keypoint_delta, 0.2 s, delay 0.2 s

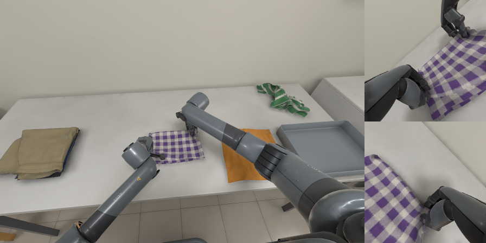R 46 660 504, 9 92 -39, -20 40 89, 0, tips 18 41 122, 24 57 125, 6 58 124, -13 51 121. L -155 662 388, -3 100 6, 9 7 -99, 0, tips 18 -44 121, 25 -58 124, 6 -56 123, -13 -53 121. Base. Head -7 49. Camera 1488, 0 75 66, 100 0 0

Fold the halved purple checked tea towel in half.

R500500500499502504501498496t503523490i498482492m500492496r500500500 L501492496499500499499500499t501491496i499509497m500502499r500500500 B500500500
